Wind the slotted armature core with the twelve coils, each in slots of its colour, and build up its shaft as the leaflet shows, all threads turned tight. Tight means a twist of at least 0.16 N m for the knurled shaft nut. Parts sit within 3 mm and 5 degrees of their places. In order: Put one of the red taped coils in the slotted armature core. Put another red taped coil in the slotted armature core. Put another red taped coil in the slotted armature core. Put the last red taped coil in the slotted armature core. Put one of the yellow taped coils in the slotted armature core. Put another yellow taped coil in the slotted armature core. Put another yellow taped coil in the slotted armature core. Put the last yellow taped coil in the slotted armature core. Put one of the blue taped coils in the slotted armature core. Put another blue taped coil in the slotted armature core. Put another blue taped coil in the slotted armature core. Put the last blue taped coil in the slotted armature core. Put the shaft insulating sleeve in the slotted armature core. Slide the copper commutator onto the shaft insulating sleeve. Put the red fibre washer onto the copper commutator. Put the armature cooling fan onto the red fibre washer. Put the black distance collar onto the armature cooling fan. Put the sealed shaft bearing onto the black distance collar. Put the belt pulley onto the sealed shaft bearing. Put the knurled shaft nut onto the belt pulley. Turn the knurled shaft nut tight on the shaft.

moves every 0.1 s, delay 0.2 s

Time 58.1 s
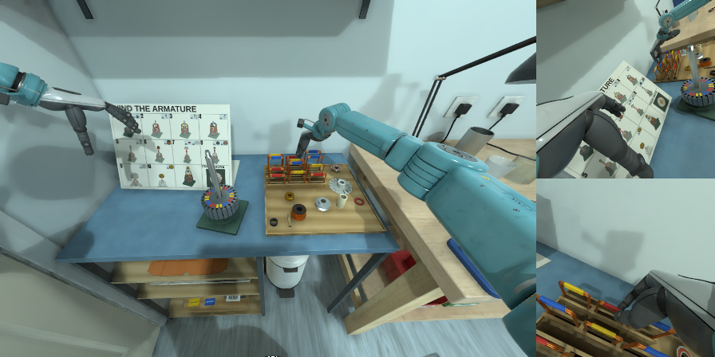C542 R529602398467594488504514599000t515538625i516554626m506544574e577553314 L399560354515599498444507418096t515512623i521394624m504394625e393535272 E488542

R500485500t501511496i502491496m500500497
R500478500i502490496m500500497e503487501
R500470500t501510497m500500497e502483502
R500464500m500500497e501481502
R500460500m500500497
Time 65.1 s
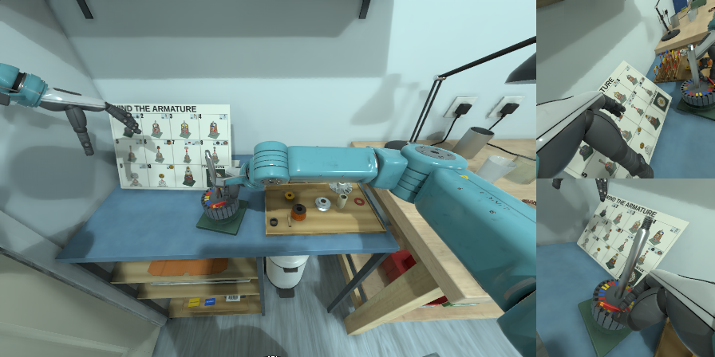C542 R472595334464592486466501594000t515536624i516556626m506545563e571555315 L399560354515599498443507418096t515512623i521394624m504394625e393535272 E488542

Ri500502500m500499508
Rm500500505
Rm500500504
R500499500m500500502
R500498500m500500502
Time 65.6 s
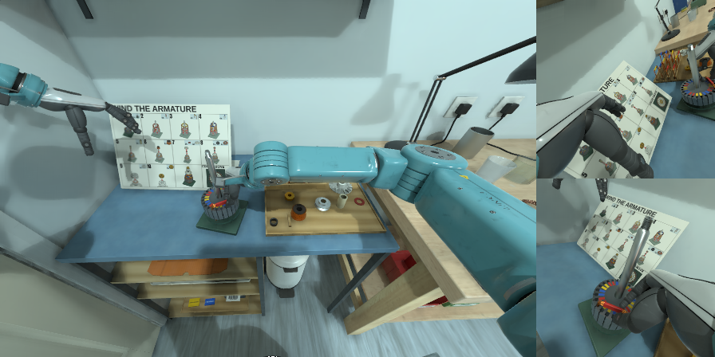C542 R472595334464592486466501594004t515533624i516561626m506543570e571555315 L399560354515599498444507418096t515512623i521394624m504394625e393535272 E488542

R501496500m500500502
R502493501m500500502
R506489502m500500502
R511487505
R520487508
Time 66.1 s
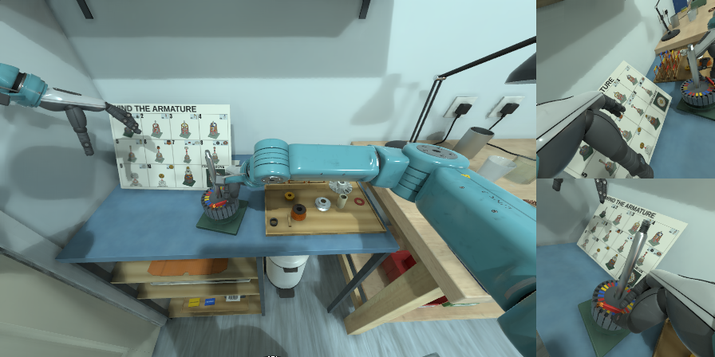C542 R472593334464592486466501594004t515533624i516561626m506543573e572554315 L399560354515599498444507418096t515512623i521394624m504394625e393535272 E488542

R530489513501502501500
R539491517501504502500
R546494520501505502500e542496486
R551496523502507503500e545496482
R554498526503508504500e545498477
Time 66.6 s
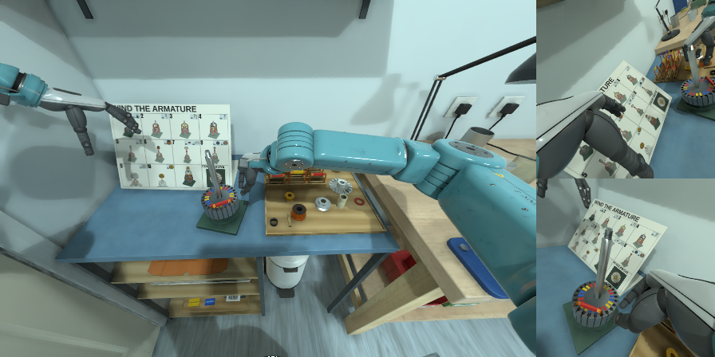C542 R485587339463592488468500595004t515533624i516561626m506543574e584551313 L399560354515599498443507418096t515512623i521394624m504394625e393535272 E488542

R556499527503509504500e543500474
R557499527503510504500e539499473
R557501526503510504500e535499472
R556499527504509504500e531498472
R555500526504509504500e526497474
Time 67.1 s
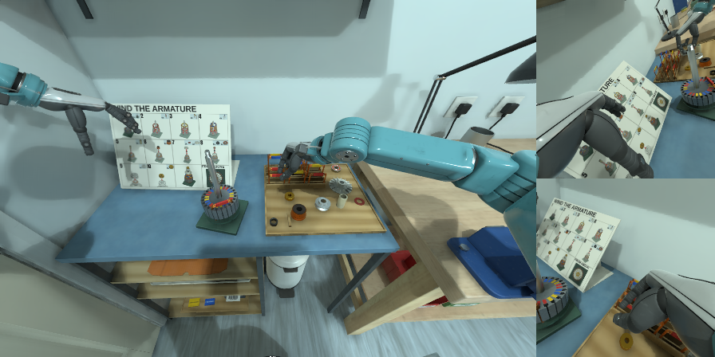C542 R513586353455589498483493598004t515533624i516561626m506543574e606550301 L399560354515599498444507418096t515512623i521394624m504394625e393535272 E488542

R554501526504509503500
R548504523504508503500
R538506518503507502500
R525507511502505501500
R513506506
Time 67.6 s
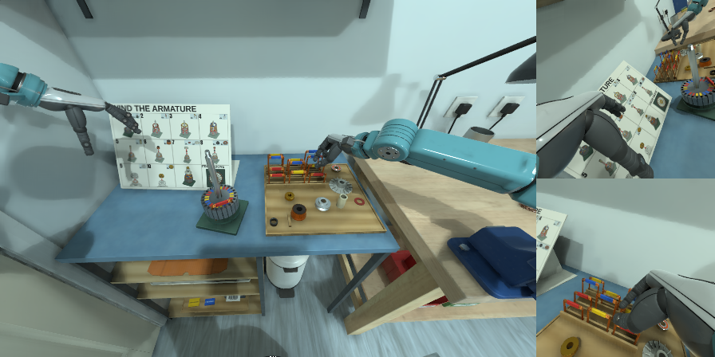C542 R541586368450586512500486599004t515533624i516561626m506543574e619549288 L399560354515599498444507418096t515512623i521394624m504394625e393535272 E488542

R506505503
hold
hold
hold
R500503500
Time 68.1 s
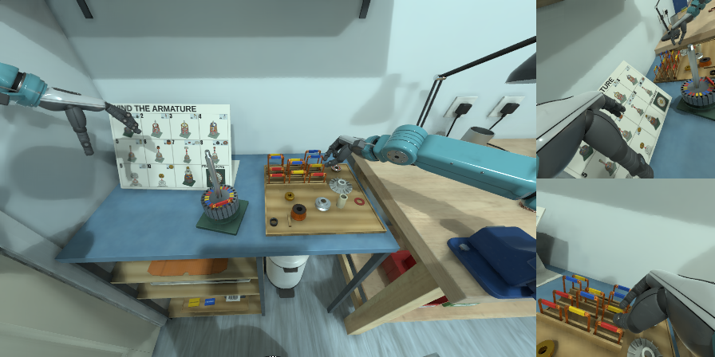C542 R549589371450585516504484599004t515533624i516561626m506543574e621550285 L399560354515599498444507418096t515512623i521394624m504394625e393535272 E488542

R500506500500500501500
R500511500
R500514500
R500517500
R500518500
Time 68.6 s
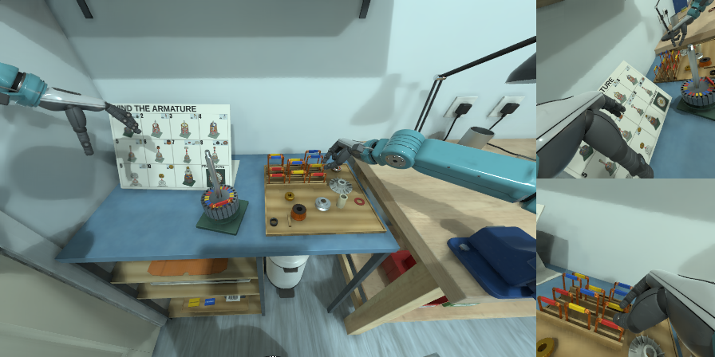C542 R548592371449585516504484599004t515533624i516561626m506543574e621550285 L399560354515599498444507418096t515512623i521394624m504394625e393535272 E488542

R500517500500501500500
R500515500t500502500i500496500
R499512499t500504500i500494500
R499508499t500504500i501494500
R500504500t500504500i501493499
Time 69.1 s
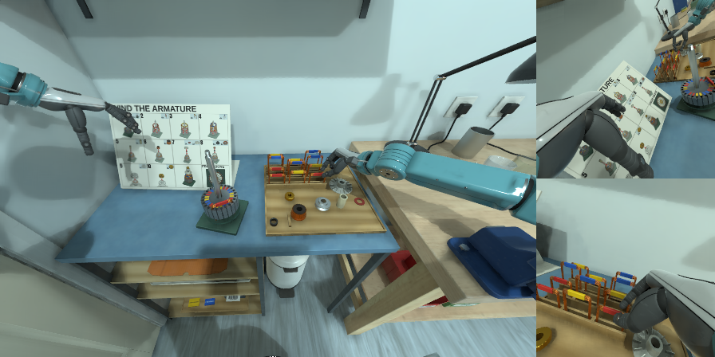C542 R548600371449585516505484599003t515534624i516559626m506543574e620553286 L399560354515599498443507418096t515512623i521394624m504394625e393535272 E488542

Rt500504500
R500501500t500501500i500497500
Rt500504499i501496499m500500499
R500498500t500507497i501492497m500500497
R500493500t501510496i502489495
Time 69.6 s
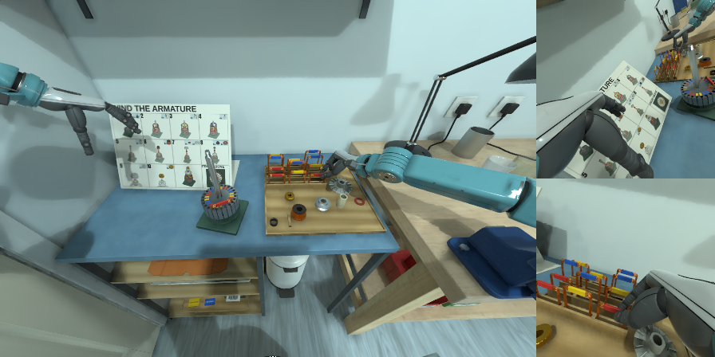C542 R548602371449585516505484599000t515537625i516554626m506543574e620554286 L399560354515599498443507418096t515512623i521394624m504394625e393535272 E488542

R500485500m500500497
R500478500t501511497i502489496m500500497
R500470500t501510497m500500497
R500463500m500500497e503485499
R500461500
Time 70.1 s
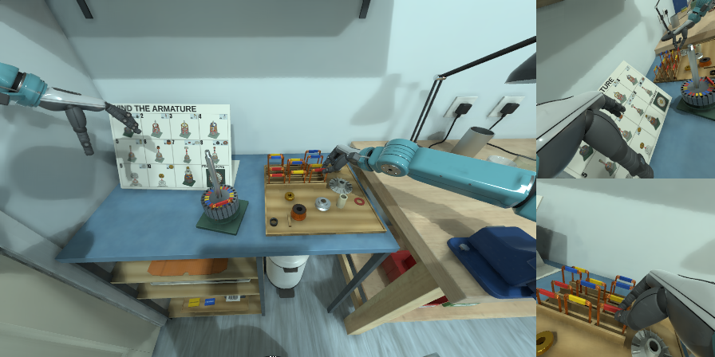C542 R548595371449585516505484599000t515538624i517553625m506544570e621553285 L399560354515599498443507418096t515512623i521394624m504394625e393535272 E488542

R500462500m500500497
R500471500
R500480500
R500490500m500500497
hold
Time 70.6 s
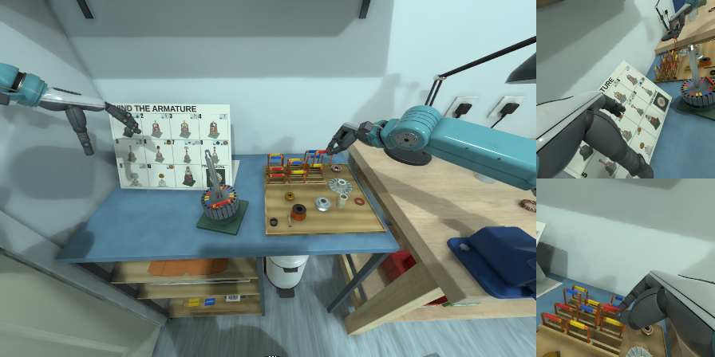C542 R548577371449585516505484599000t515538624i517553626m506544566e622547285 L399560354515599498444507418096t515512623i521394624m504394625e393535272 E488542

hold
Rm500501499
hold
R498497500t501509497i501490496
R494494499500499500500i501491497
R484493497500497500500t501508498
R472494495499496501500
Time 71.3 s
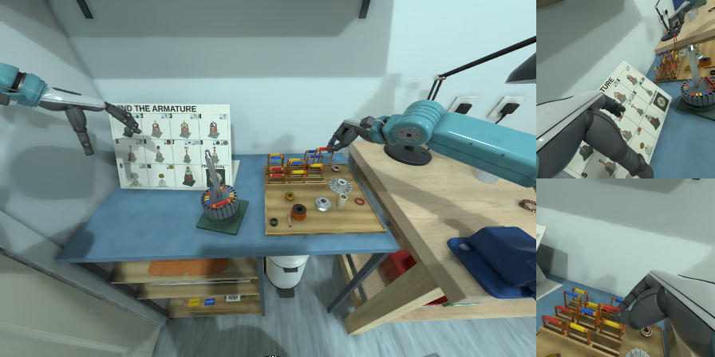C542 R548575371449585516505484599000t515538624i516553625m506545563e621546286 L399560354515599498443506418096t515512623i521394624m504394625e393535272 E488542

R459496492498494501500
R448498490498492500500i501492497e479500524
R442501489498491500500e473500528
R439502488498491500500e470502528
R439503488498491500500e466503528
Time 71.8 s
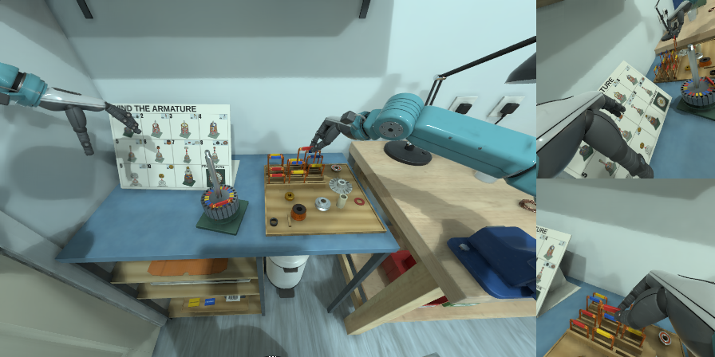C542 R531573367447585510496486599000t515538624i516553626m506545563e615546294 L399560354515599498443506418096t515512623i521394624m504394625e393535272 E488542

R439502488498491500500
R439503488497491500500
R439502488497491501500
R441503488498491500500e457501519
R444504488499493500500e457499516
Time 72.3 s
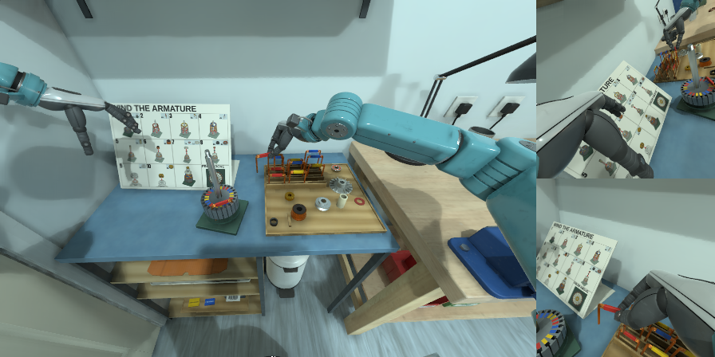C542 R499574360447585497480491597000t515538624i516553626m506545563e596547308 L399560354515599498443506418096t515512623i521394624m504394625e393535272 E488542

R450506487499495500500e461501511
R457508487499496500500e465503508
R468509489
R477509492
R487507495
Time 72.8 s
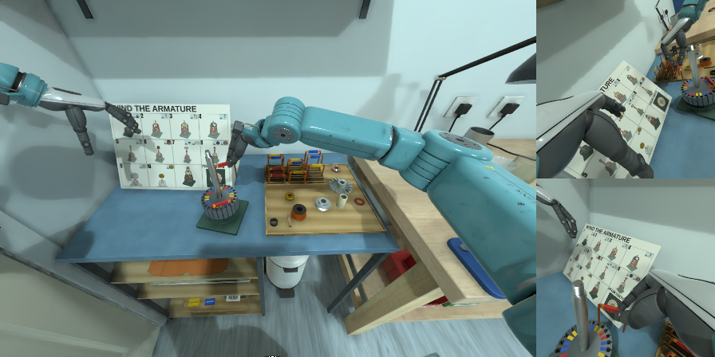C542 R471577353448585488468494594000t515538624i516553626m506545563e574548316 L399560354515599498443507418096t515512623i521394624m504394625e393535272 E488542

R494504497
R498502499
hold
hold
R500500500
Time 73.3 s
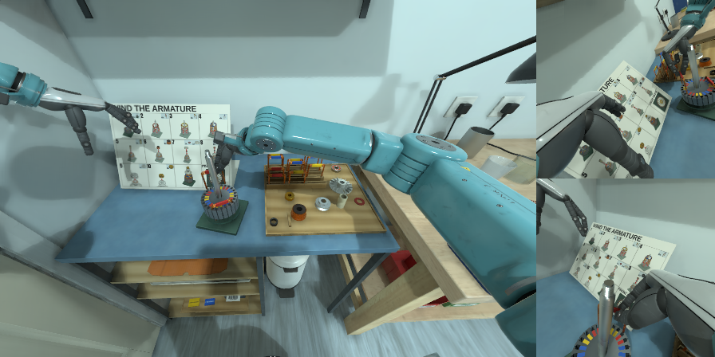C542 R464580350448585488467494594000t515538624i516553626m506545563e568550316 L399560354515599498443507418096t515512623i521394624m504394625e393535272 E488542

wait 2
R500500500499499501500
R500500500498498501500
R500501500
R500503500499500500500
R500504500
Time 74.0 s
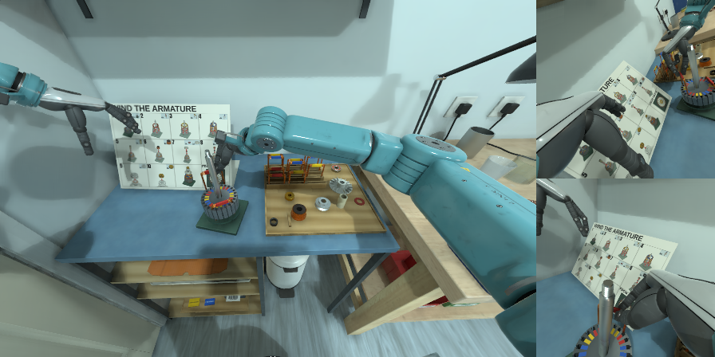C542 R464580350448584485466495594000t515538624i516553626m506545563e568550316 L399560354515599498444507418096t515512623i521394624m504394625e393535272 E488542

R500505500
R500505500
R500505500
hold
hold
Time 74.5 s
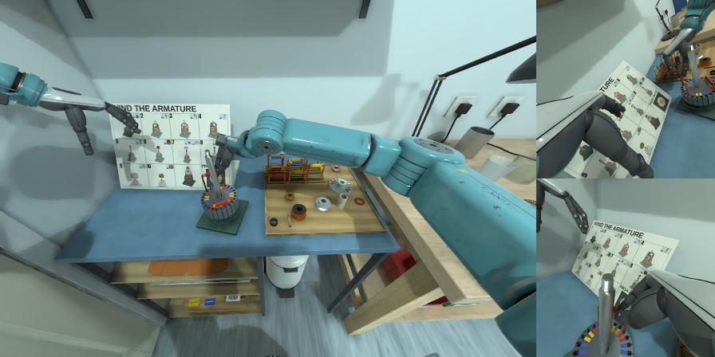C542 R464582350448584485466496594000t515538624i516553626m506545563e568552316 L399560354515599498444507418096t515512623i521394624m504394625e393535272 E488542

hold
R500504500
R500509500
R500516500
R500521500
R500522500
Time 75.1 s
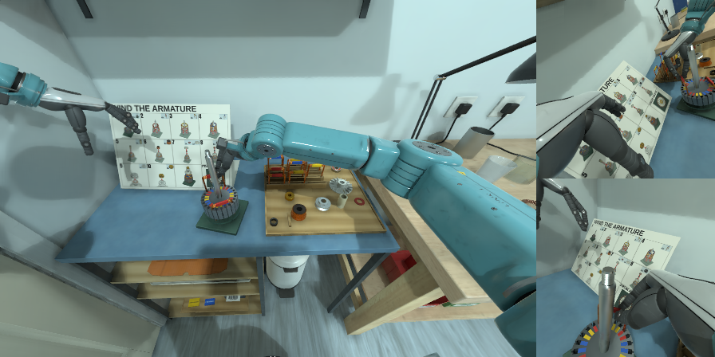C542 R464584350448584485466496594000t515538624i516553626m506545563e568553316 L399560354515599498444507418096t515512623i521394624m504394625e393535272 E488542

R500519500
R500513500
R500507500
R500503500
Re502497500
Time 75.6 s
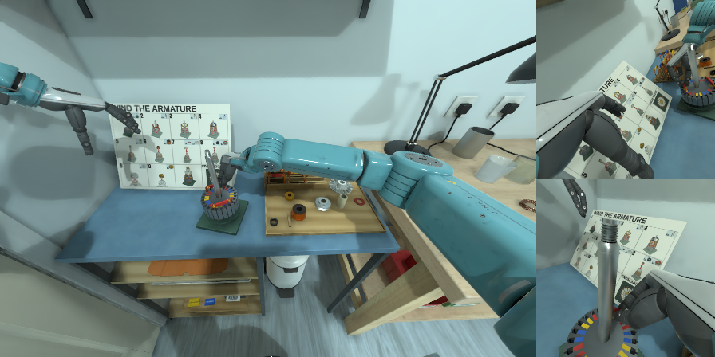C542 R464594350448584485466496594000t515538624i516553626m506545563e568559315 L399560354515599498443506418096t515512623i521394624m504394625e393535272 E488542

hold
hold
Rt501506498i501494498
Rt500502499i500498499
Rt500499500i500501500
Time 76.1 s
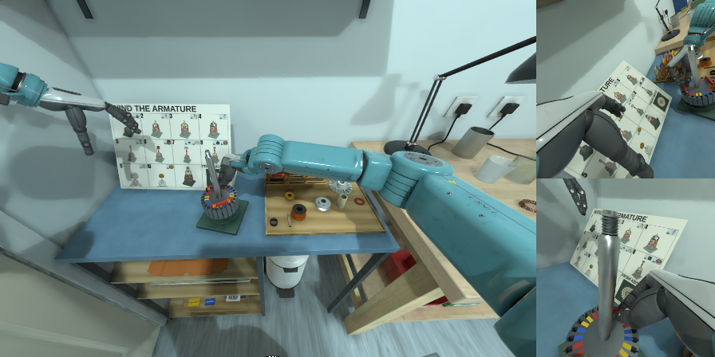C542 R464595350448584485466496594000t515538624i516553626m506545563e568558315 L399560354515599498444507418096t515512623i521394624m504394625e393535272 E488542

Rt500499500i500501500
Rt500498500i500502500
Rt500497500i500502500
Rt500494500i499507499m500500502
Rt500493500i499506500
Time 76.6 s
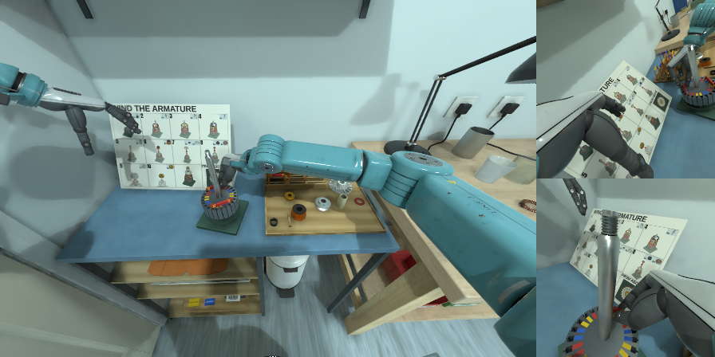C542 R464595351448584485466496594000t515537624i516555626m506545563e568558315 L399560354515599498443507418096t515512623i521394624m504394625e393535272 E488542

Rt500494500m500499507
R500500500t500495500m500499504
Rt499497500m500497505
R500499500m500498504
R500498500
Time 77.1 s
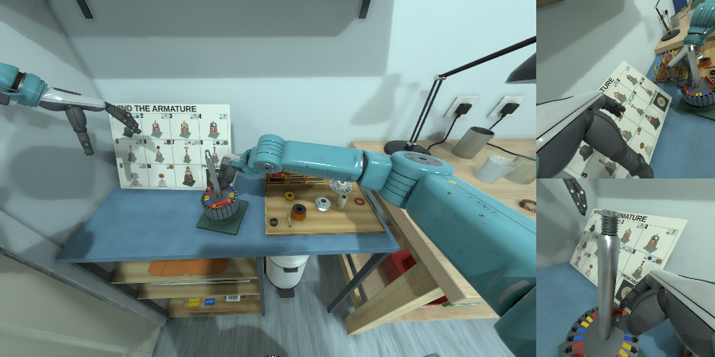C542 R464595351448584485466496594008t516529624i515561626m507544568e568558315 L399560354515599498443507418096t515512623i521394624m504394625e393535272 E488542

R501495500t500501501m500500502
R503491501t500504500m500501501
R508488503m500501501
R513487506500500499500m500501501
R521487509501501497500m500501501
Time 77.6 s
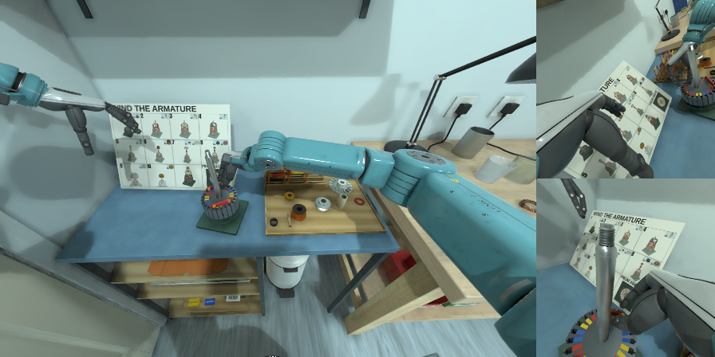C542 R465592351448584485466496594007t515530625i515561626m507542572e569557315 L399560354515599498443507418096t515512623i521394624m504394625e393535272 E488542

R527489511502503494500t500501500m500501501
R530491513504505489500
R531493514505507484500e505478502
R530495514506509478500
R529496514507511475500
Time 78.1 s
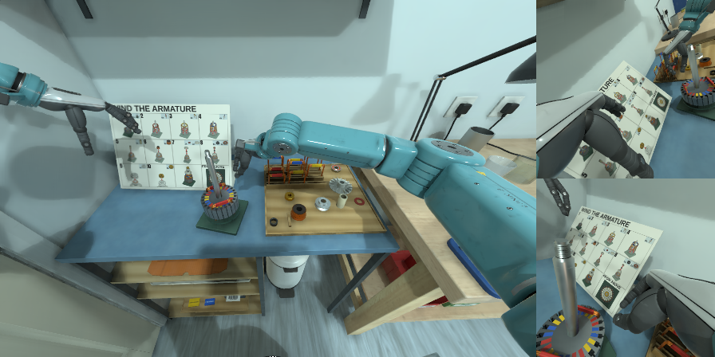C542 R478587357457590492471495596005t515532624i515561626m507543574e575552315 L399560354515599498443507418096t515512623i521394624m504394625e393535272 E488542

R528496514506512473500
R527498515505513472500
R527500515504513472500
R525501514503512473500
R521503512502509478500e476488500
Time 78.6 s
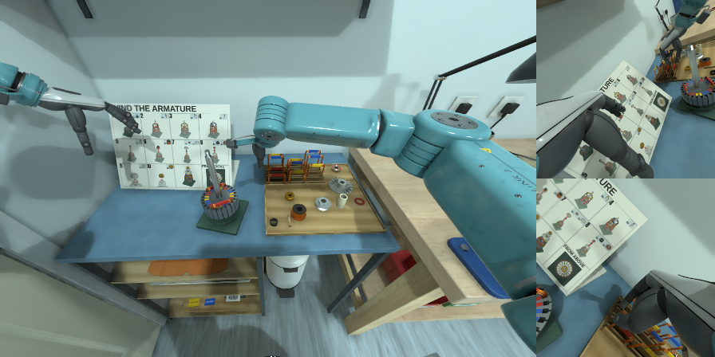C542 R495585365502600506489494599005t515532624i515561626m507543574e569540317 L399560354515599498444506418096t515512623i521394624m504394625e393535272 E488542

R515506509502507483500e479495500
R509507505501505490500e487500500
R504506502500502495500
R502503502
R500502501 L500499500
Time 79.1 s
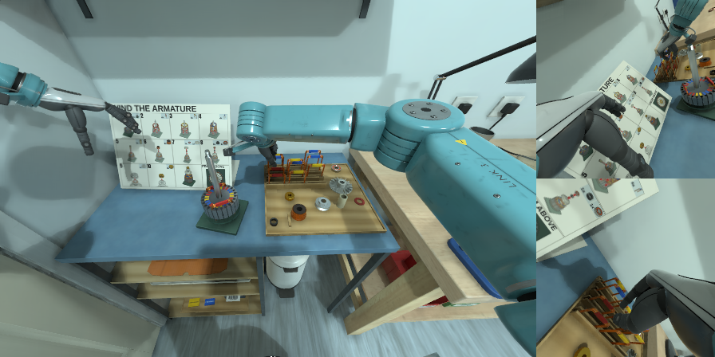C542 R505587370533594507501493600005t515533624i515561626m507543574e558536317 L399560354515599498443506418096t515512623i521394624m504394625e393535272 E488542

hold
hold
hold
R500503499
R500506499
R501511500
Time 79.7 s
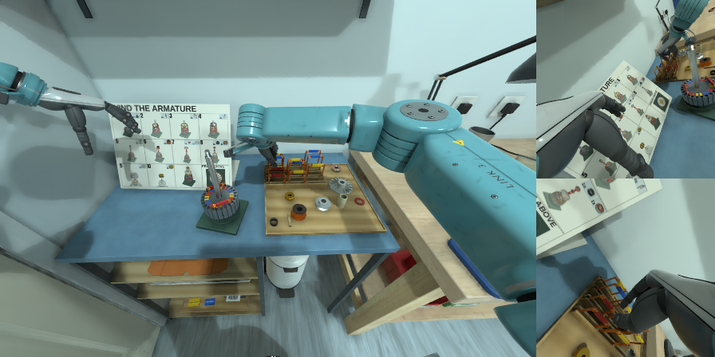C542 R505588370534594507501493600005t515533624i515561626m507543574e557536317 L399560354515599498444507418096t515512623i521394624m504394625e393535272 E488542

R501514500
R501517500
R500517500
R500517499
R500516499t500502500i500496500
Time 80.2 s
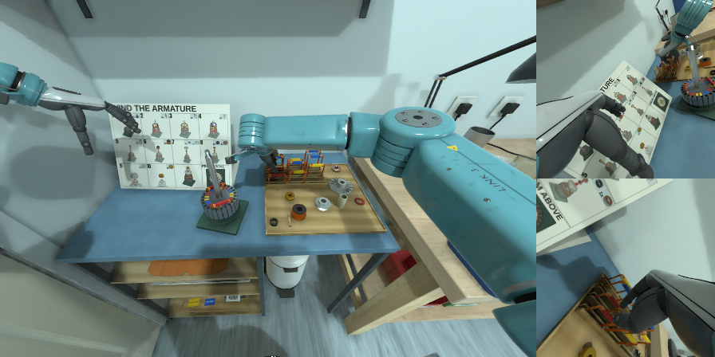C542 R505594370534594507501493600005t515533624i515561626m507543574e557540317 L399560354515599498443507418096t515512623i521394624m504394625e393535272 E488542

R500512500t500504500i501494500
R500508500t500504500i501494500
R500504500t500504500i501493500
Rt500504500i501494499
Rt500504500
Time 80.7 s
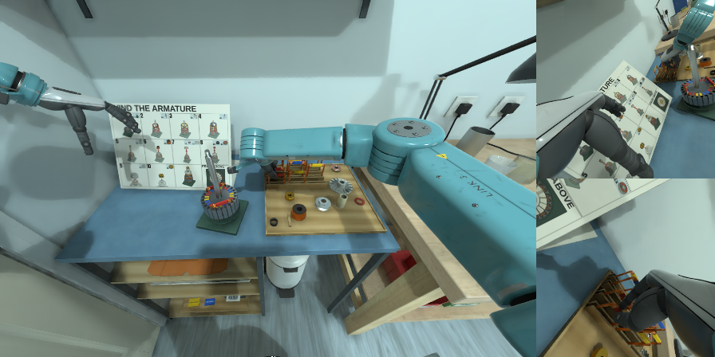C542 R505601370534594507501493600000t515535624i516557626m507543574e557544317 L399560354515599498443506418096t515512623i521394624m504394625e393535272 E488542

R500500500500501499500t500502499i500496499
R500498500t501506498i501493498m500500499
R500495500500500500500t501509496i502488496m500500497
R500490500t501511496
R500486500t501511496i502488496m500500497
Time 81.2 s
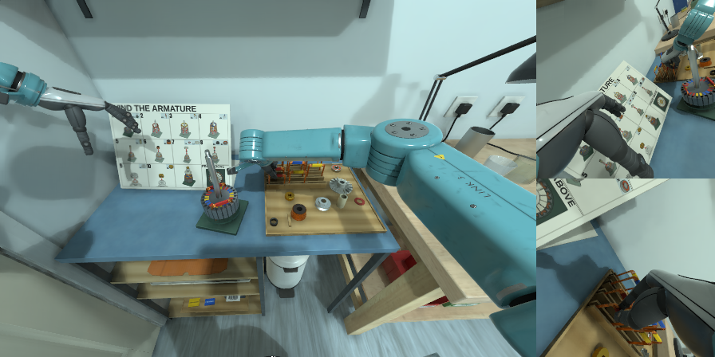C542 R505601370535594506501493600000t515537624i516553626m507543574e556544317 L399560354515599498444507418096t515512623i521394624m504394625e393535272 E488542

R500482500m500500497e501487500
R500480500m500500497
R500482500t501511497m500500497
R500487500
R500493500i501490496m500500497
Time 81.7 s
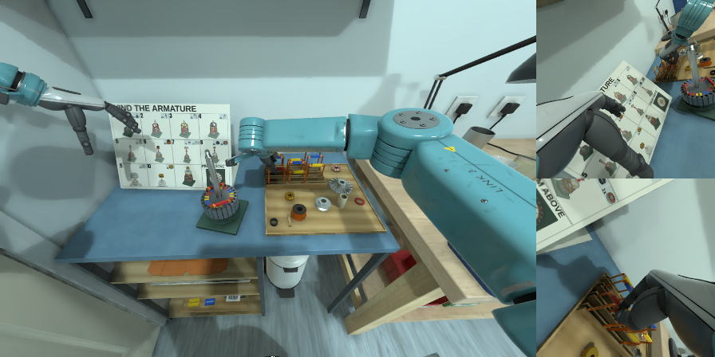C542 R505594370534594507501493600000t515537624i517551626m507544569e557539317 L399560354515599498444507418096t515512623i521394624m504394625e393535272 E488542

hold
hold
Ri502492497m500501498
Ri501493498m500501498
R499497498500499500500
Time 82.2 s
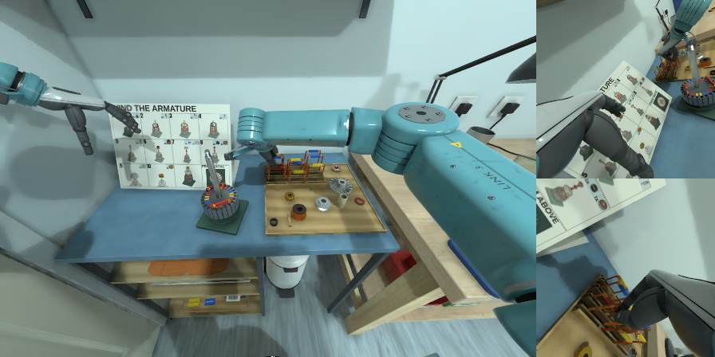C542 R505590370534594506501493600000t515536625i517550625m507544565e557537317 L399559354515599498444507418096t515512623i521394624m504394625e393535272 E488542

R498493495500497500500t502511496i501494498m500501499
R495489488500492500500i501494498
R490486480500486500500
R485485471500480500500t502510497
R481485464500475499500i501494498
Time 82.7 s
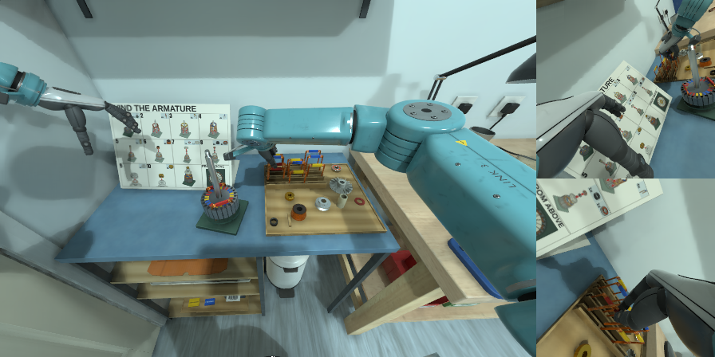C542 R504588367534594508495493600000t515536624i517551625m507545563e559536317 L399560354515599498444507418096t515512623i521394624m504394625e393535272 E488542

R480486459499472499500e516486497
R479486457499470500500i501495498
R479487456499469500500
R479487457499469499500
R478487457499470499500
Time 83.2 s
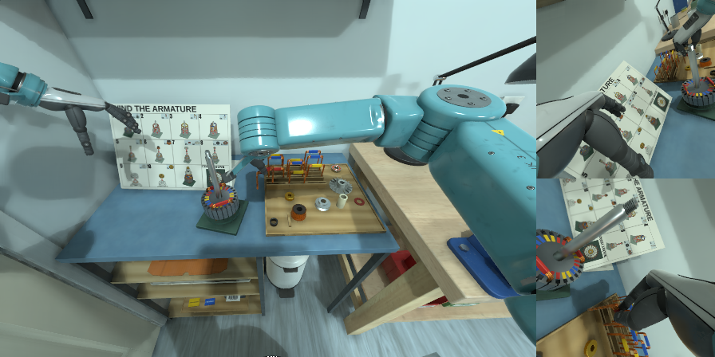C542 R494580349527593523452493587000t515536624i517551625m507545563e567531316 L399560355515599498444507418096t515512623i521394624m504394625e393535272 E488542

R478486457500470500500
R479487458500469500500e503492498
R478489462499470499500
R476492472499471499500
R473495483500472500500
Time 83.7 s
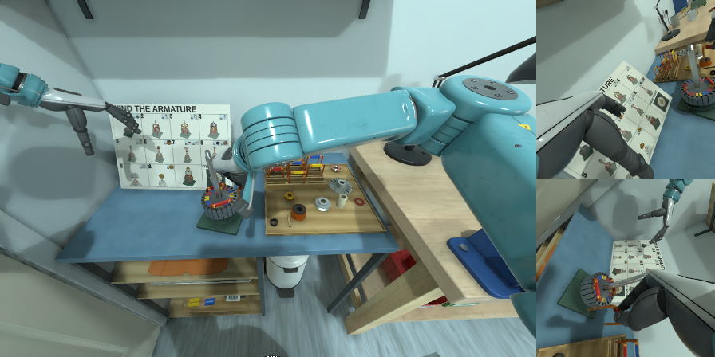C542 R483573326512593535412493548000t515536625i517550625m507545563e570527315 L399560355515599498443507418096t515512623i521394624m504394625e393535272 E488542

R471500497499473500500
R469504508499474500500
R468507516500475500500
R470509520500477500500
R476510522500481501500
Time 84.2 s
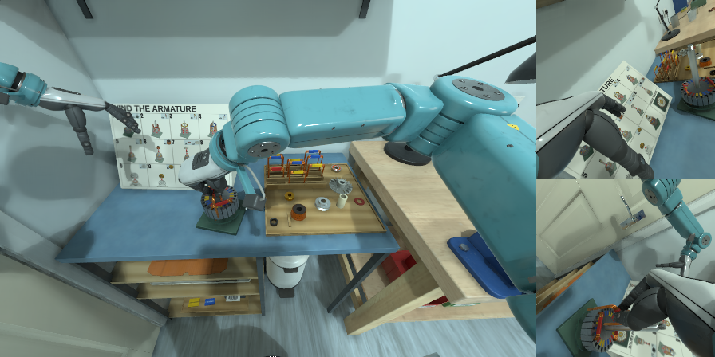C542 R468571320495593536400495499000t515536625i517550625m507545563e565529316 L399560354515599498444506418096t515512623i521394624m504394625e393535272 E488542

R482511523501486501500
R490511521501491501500
R497511517501495500500
R500508511e499503500
R501505506
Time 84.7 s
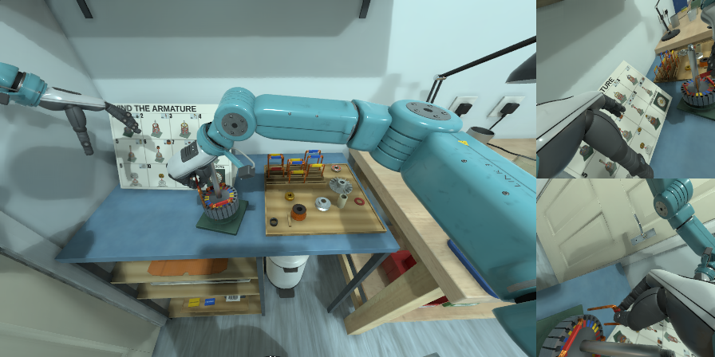C542 R456577330484593532405494469000t515536625i517550625m507545563e556537317 L399560354515599498444506418096t515512623i521394624m504394625e393535272 E488542

hold
R500501501
hold
hold
hold
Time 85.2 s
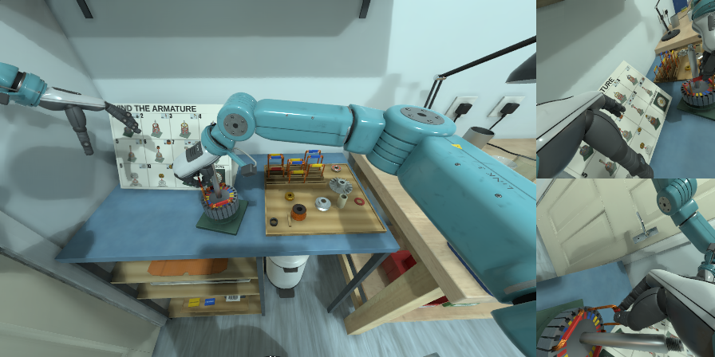C542 R456579334484593533406495467000t515536625i517550625m507545563e556538317 L399560354515599498444507418096t515512623i521394624m504394625e393535272 E488542

R501501500500501501500
R501501500500502502500
R501502500
R501503500
R500504500
R500504500
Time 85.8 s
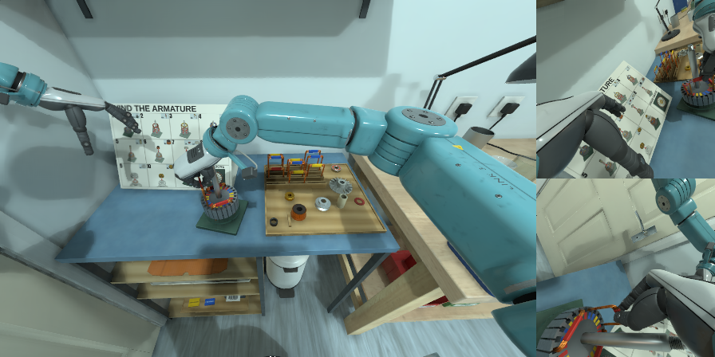C542 R456580334483593533405493469000t515536625i517550625m507545563e557539317 L399560354515599498443507418096t515512623i521394624m504394625e393535272 E488542

R500504500
R500504500
R500503500
hold
hold
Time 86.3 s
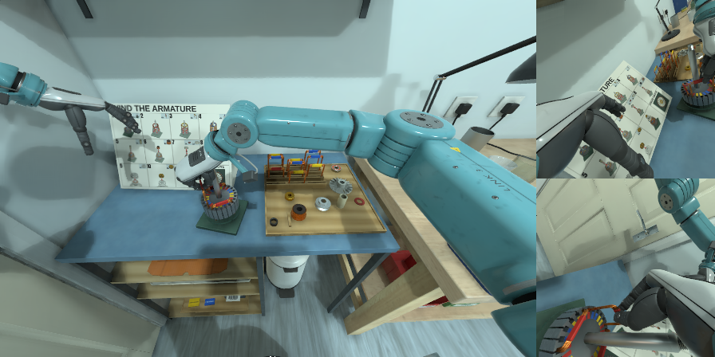C542 R456582334483593533405493469000t515536625i517550625m507545563e557540317 L399560354515599498443507418096t515512623i521394624m504394625e393535272 E488542

hold
R500504500
R500509500
R500516500
R500521500
R500522500
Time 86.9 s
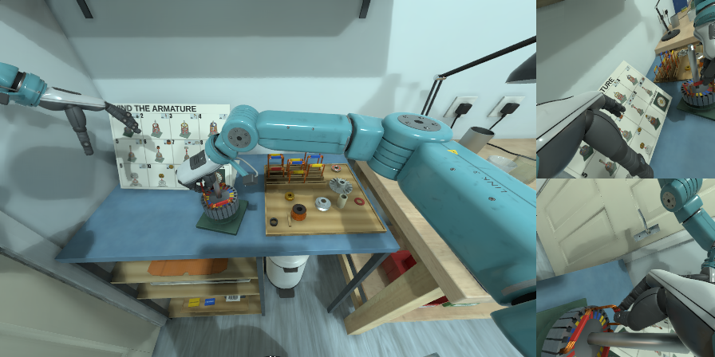C542 R456585334483593533405493469000t515536625i517550625m507545563e557541317 L399560354515599498444507418096t515512623i521394624m504394625e393535272 E488542

R500519500
R500512500
R500507500
R500503500
hold
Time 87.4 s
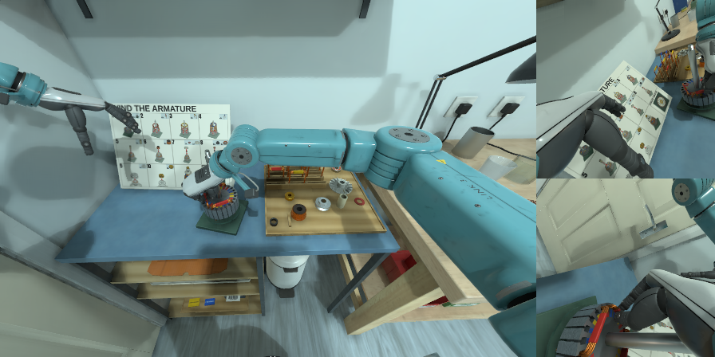C542 R456594334483593533405493469000t515536625i517550625m507545563e557547317 L399560354515599498444506418096t515512623i521394624m504394625e393535272 E488542

hold
Rt502508498i500497499
Rt501503499i500499500
Rt500499500i500501500
Rt500499500
Rt500498500i500502501
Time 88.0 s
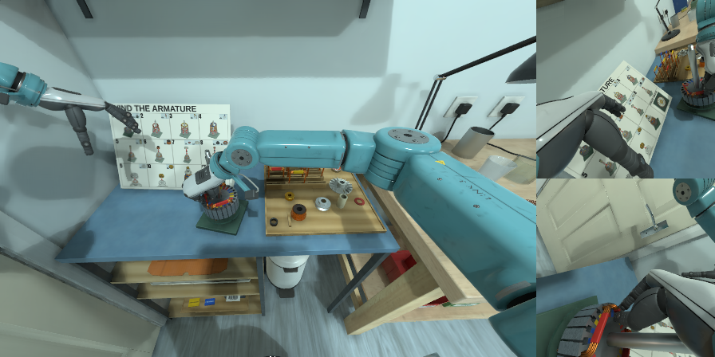C542 R456594334483593533405493469000t515535625i517551626m507545563e557547317 L399560354515599498444507418096t515512623i521394624m504394625e393535272 E488542

Rt500498500i499504501
Rt500496499i499509501m500499502
Rt500493499i498515500m500499505
Rt500496499i498512500m500498507
Rt500499500i499507499m500499507
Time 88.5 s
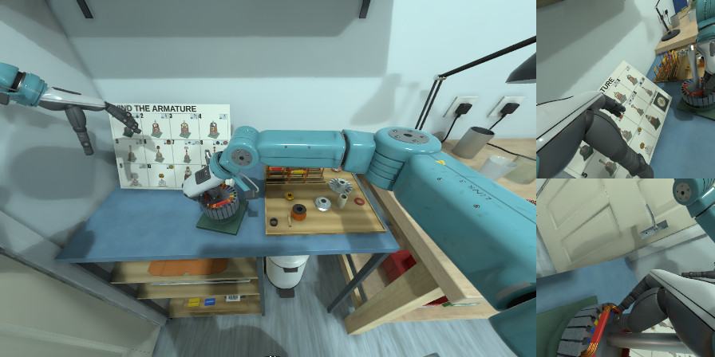C542 R456594334483593533405493469003t515531624i517553626m507545564e557547317 L399560354515599498444507418096t515512623i521394624m504394625e393535272 E488542

Rt500503500i500501499m500500505
R500499500t500505501m499500504
R500497500t500504500
R501494500i500499500
R503491499m500500501
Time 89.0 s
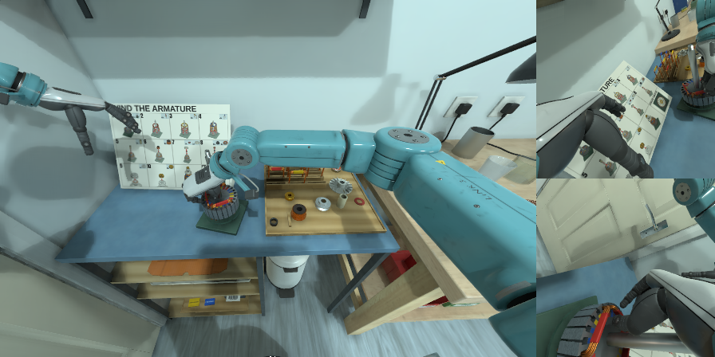C542 R456594334483593533405493469007t515531624i516562625m506543573e557547317 L399560354515599498443507418096t515512623i521394624m504394625e393535272 E488542

R508489497500503501500e509489501
R514487495500506501500
R522487492501509502500
R528488490501513502500
R532489491501516502500
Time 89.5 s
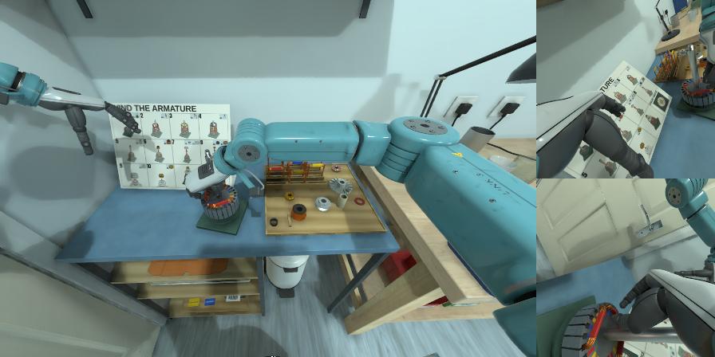C542 R461588332483592535404492475005t515532624i516561625m506543574e561543317 L399560354515599498443507418096t515512623i521394624m504394625e393535272 E488542

R533490495502519502500
R531490504502522502500
R527489513502524503500
R523489524503526502500
R521489532504529502500
